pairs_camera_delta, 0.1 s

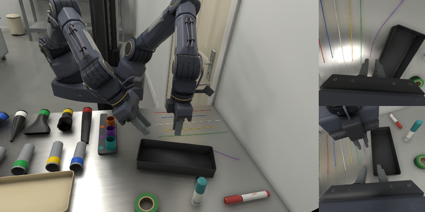R -43 69 680, 58 70 42, -8 55 -83, 30. L 60 79 714, -8 84 53, 14 54 -83, 18. Camera 528, 7 -83 -56

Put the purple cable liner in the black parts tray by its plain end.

R: position x=+6 y=+6 z=+0 rotation rx=-0.2 ry=+0.2 rz=+0.8 | L: position x=-5 y=-2 z=+4 rotation rx=+1.4 ry=+2.3 rz=+1.3
